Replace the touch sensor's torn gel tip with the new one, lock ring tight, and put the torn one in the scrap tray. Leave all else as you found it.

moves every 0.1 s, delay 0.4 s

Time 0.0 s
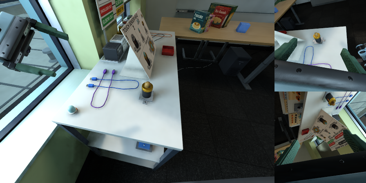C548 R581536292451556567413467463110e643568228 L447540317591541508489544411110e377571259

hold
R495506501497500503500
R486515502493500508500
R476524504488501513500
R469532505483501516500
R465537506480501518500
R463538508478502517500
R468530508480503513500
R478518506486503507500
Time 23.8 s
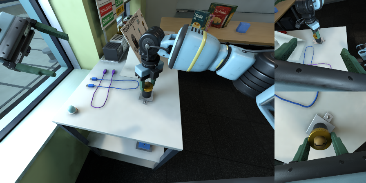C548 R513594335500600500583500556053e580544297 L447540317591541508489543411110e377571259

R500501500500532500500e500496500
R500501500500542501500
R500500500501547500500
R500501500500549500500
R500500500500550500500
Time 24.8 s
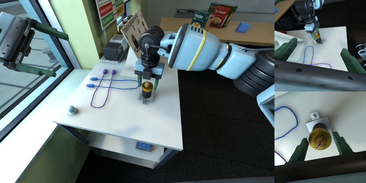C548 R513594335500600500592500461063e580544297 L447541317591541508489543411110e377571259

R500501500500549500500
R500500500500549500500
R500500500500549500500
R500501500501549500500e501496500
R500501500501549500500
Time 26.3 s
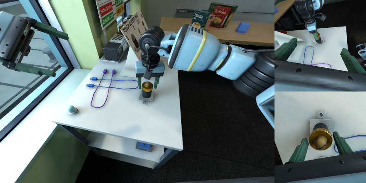C548 R513594335500600500400500497063e580544297 L447540317591541508489543411110e377570259

R500500500500499500460
R500500500500500500460
R501500500500500500460
R501500500500497500490
R501500500500484500490
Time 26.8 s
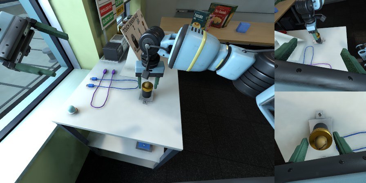C548 R513594335500600500400500502062e580544297 L447540317591541508489543411110e377570259

R501500500500468500490
R501500500500457500500
R501499500500452500500
R501499500500451500500
R501499500500450500500
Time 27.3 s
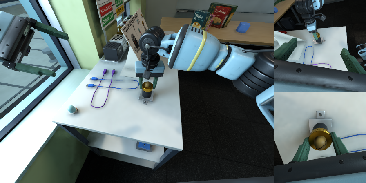C548 R513594335500600500400500491052e580544297 L447540317591541508489543411110e377570259

R501499500500450499500
R501499500500450499500
R501499500500450500500
R501498500500451500500
R501498500500452499500
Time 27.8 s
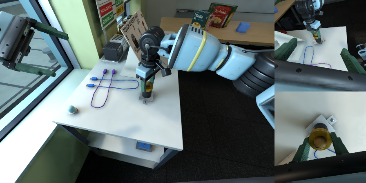C548 R513594335500600500443500418052e580544297 L447540317591541508489543411110e377570259

R501498500500451499500
R501498500500451500500
R501498500500451500500
R501498500500451499500
R501498500500451499500e500495500
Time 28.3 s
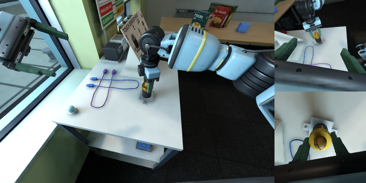C548 R513594335500600500533500406052e580544297 L447540317591541508489543411110e377570259

R501497500499451500500
R501497499499451499500
R501497499500450499500
R500498500500454500500
R500500500500468500500
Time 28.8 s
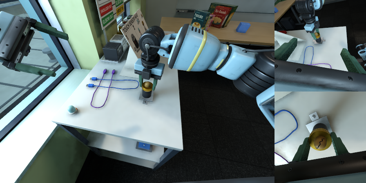C548 R513594335500600500596500472051e580544297 L447540317591541508489543411110e377570259

R500500500500484500500
hold
hold
hold
R500495500
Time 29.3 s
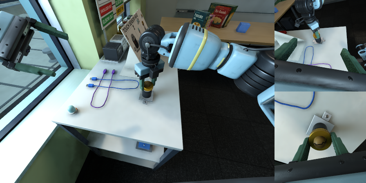C548 R513593335500600500586500552051e580543297 L447540317591541508489543411110e377570259

R500490500
R500486500
R500483500
R500480500
R500481500
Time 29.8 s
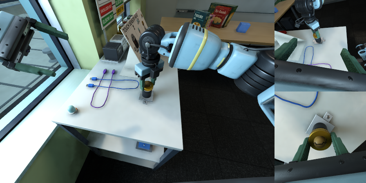C548 R513592335500600500583500555051e580543297 L447540316591541508489543411110e377570259

R500488499
hold
hold
hold
R505500491
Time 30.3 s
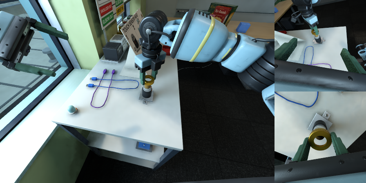C548 R513583335500600500583500555051e579538297 L447540317591541508489543411110e377570259

R511500480
R518500470
R521501463
R522508463e530502490
R519517467
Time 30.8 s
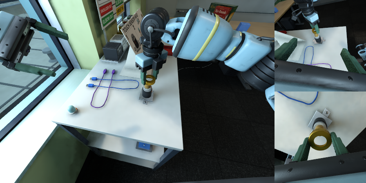C548 R514582332500600500583500555051e581538297 L447540316591541508489543411110e377570259

R513528477
R507536488
R502538496
R500535499
R500528500
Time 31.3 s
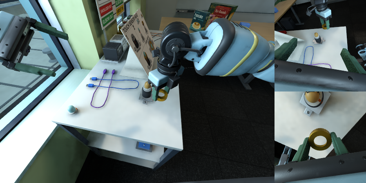C548 R525587313500600501583500555051e597540292 L447540317591541508489544411110e377570259

R500519500
R500514500
R500511500
R500506500
hold
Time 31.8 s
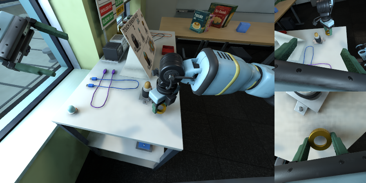C548 R526605311500600500583500555051e600550291 L447540316591541508489543411110e377570259

hold
R501502500500500499521
hold
hold
hold
hold
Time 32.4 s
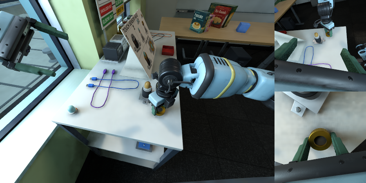C548 R526609311500600500583500555051e600552290 L447540317591541508489544411110e377570259

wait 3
R499489499
R499476499
R499464500e501479501
R500458501e500476501
R498456504502500501500e498476501
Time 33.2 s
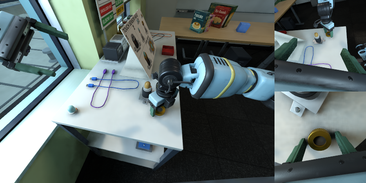C548 R526609311500600500583500555072e600552290 L447540316591541508489543411110e377570259

R495458509504502502496
R490463518508504504500
R485470527512506506497
R481478533515507508500
R480487534516507508497
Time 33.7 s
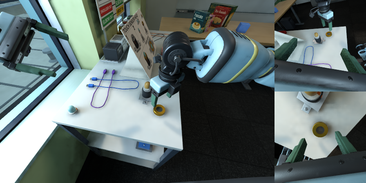C548 R525588313499600502583499555072e599542291 L447540317591541508489543411110e377571259

R481493533515507508500
R484498529513506508500
R490508518509504506500
R496516507
R499512502
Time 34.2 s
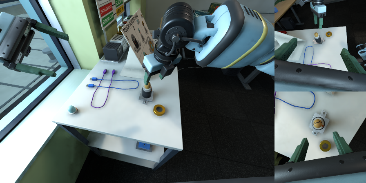C548 R516575328489596527590498544062e596536292 L447541317591541508489543411110e377571259

R500504501501500500500
R500501500
hold
R500502500
R500508500
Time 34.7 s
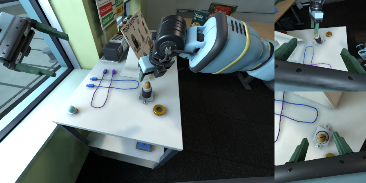C548 R512579335484591538592500540062e594540293 L447540317591541508489543411110e377571259

R500515500500500500490
R501519500
R501520500500500500488
R500518500
R500514500
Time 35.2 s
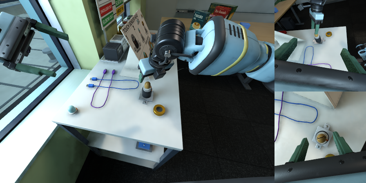C548 R512582335484591538592500540061e594541293 L447540317591541508489543411110e377571259

R500508500
hold
R500500500
R500500500500500500495
R500501500
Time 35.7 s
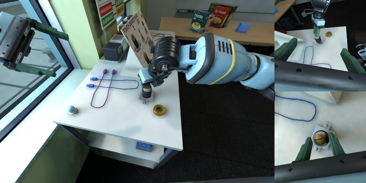C548 R512591335484591538592500540042e595546293 L447540317591541508489543411110e377571259

hold
hold
R500500500500500500463
hold
hold
hold
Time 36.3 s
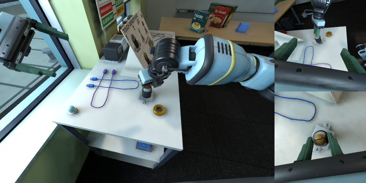C548 R512591335484591538592500540037e595546293 L447540317591541508489543411110e377571259

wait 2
R500493500
R500485500
R500479500
R500477500
R500480500
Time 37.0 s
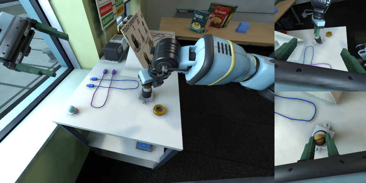C548 R512591335484591538592500540026e595546293 L447540317591541508489543411110e377571259

R500486500
R500493500
hold
hold
R506500506e505497498 L497503500497499504500
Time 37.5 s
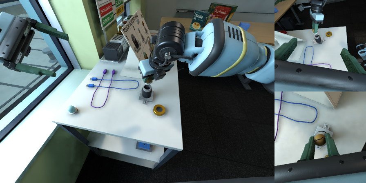C548 R512581335484591538592500540026e595541293 L447540317591541508489543411110e377571259

R513500513501501499500 L494507501493499508500
R521499520501501498500 L491511502489498511500
R525499526501501498500 L489514502486497514500
R526499527501501498500 L488515502486496516500
R525500524502501498500 L487515503486495517500
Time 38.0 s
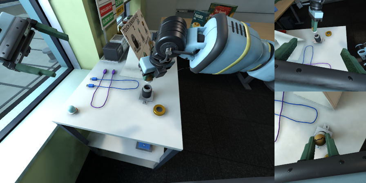C548 R513579336484591538592499540026e595540293 L446541317590543508488541410110e377570259

R519500518502501498500 L486514502487495518500
R513500512 L487514502488494518500e499475506
R506499506 L487514502488493518500e496471502
R502499502 L485514502489493518500e496471500
L486513502490493518500e500473503
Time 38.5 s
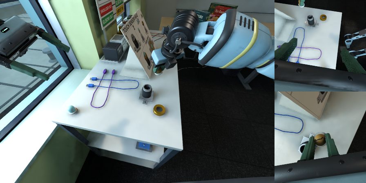C548 R526579349488591541592495538026e600539291 L440548318575566499487514402110e377561263

L486514502491492519494e502475504
L487518500493491519500e499478499
L489523497495489519482e497483496
L492530494499488519500e495494494
L495537491502488518479e493503492
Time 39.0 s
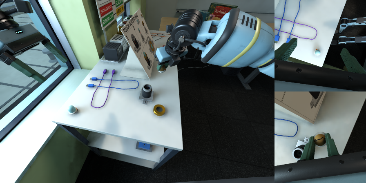C548 R530579353489590542593494537026e601539290 L433556319549587490499489401110e376547265

L497541489505488517500
L499542488507488515489
L500539490505491510500
L500533494503495506500
L500527497502497503500
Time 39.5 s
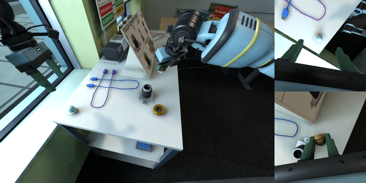C548 R530579353489590541593494537026e601540290 L428571317517598490525486404074e374541263

L500521499501499501500
L500511500
hold
hold
L499508498500498500503
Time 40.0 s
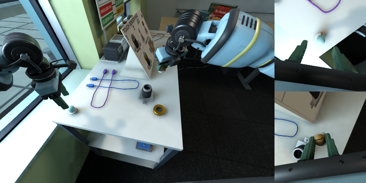C548 R530579353489590541593494537026e601540290 L427591312500600500540500409063e372547260

L499515497500496500487
L499519498500497500500
L499519499500498500480
L499517499
L500513500
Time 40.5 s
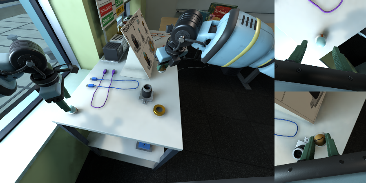C548 R530579353489590541593494537026e601540290 L427595312500600500541500409065e372549259

L500507500
hold
hold
L500500500500500500495
L500501500
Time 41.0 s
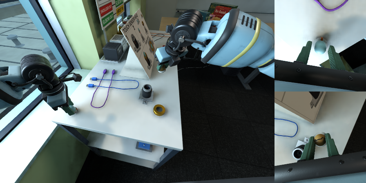C548 R530579353489590541593494537026e601540290 L427605311500600500545500411042e371553258

hold
hold
L501500500500500500463
hold
L500500500
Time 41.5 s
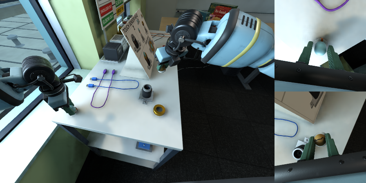C548 R530579353489590541593494537026e601540290 L427606312500600500545500411037e371553258

hold
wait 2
L500490500
L500478500
L500469501e500486502
L500466500e500483502
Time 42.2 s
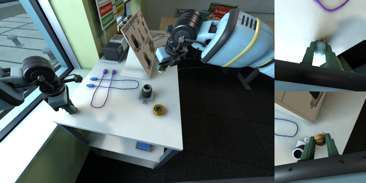C548 R530579353489590541593494537026e601540290 L427606312500600500545500411026e371553258

L500471500
L500479500
L500489501
L500497500
hold
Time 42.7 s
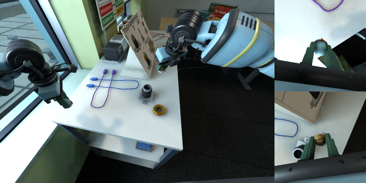C548 R530579353489590541593494537026e601540290 L427592312500600500545500411026e371548259

hold
L504497502504500500500
L510493505509500500500
R500500500 L515490508513500499500
L518488510516500499500
L519487510517500500500
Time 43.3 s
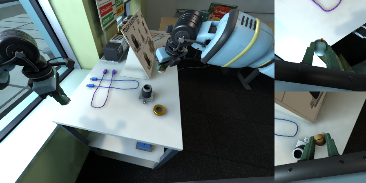C548 R530579353489590541593494537026e601540290 L427588312500600501545501411026e372546259

L518487509516500500500
L514490507512500499500
L510493505508500499500
L505497503504500500500
hold
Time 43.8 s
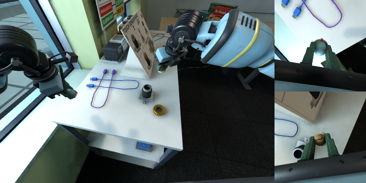C548 R530579353489590541593494537026e601540290 L436582316500596528545525414026e372545260

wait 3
B500499500
B499496501
B497492502
B496488503
B495485504
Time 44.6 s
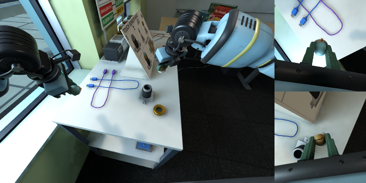C548 R530579353489590541593494537026e601540290 L439579318500593537545533417026e373544261

B493481505
B492477506
B491474507
B491471508
B490469508
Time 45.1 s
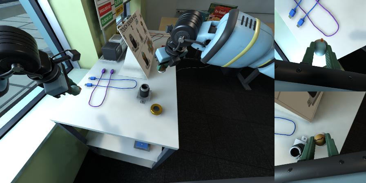C548 R530579353489590541593494537026e601540290 L439579318500593537545533417026e373545261

B489467509
B488465509
B488464510
B488463510
L500500500 B488462510
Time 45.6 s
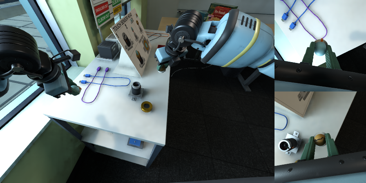C548 R530579353489590541593494537026e601540290 L439579318500593537545533417026e373544261

B487463510
B487463510
B488464509
B489465509
B489467509
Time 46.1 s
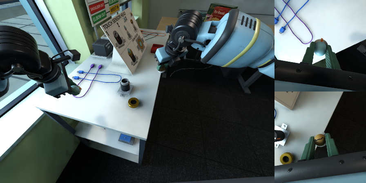C548 R530579353489590541593494537026e601540290 L439579318500593537545533417026e373544261

B490469508
B491472507
B491475507
B492478506
B494481505
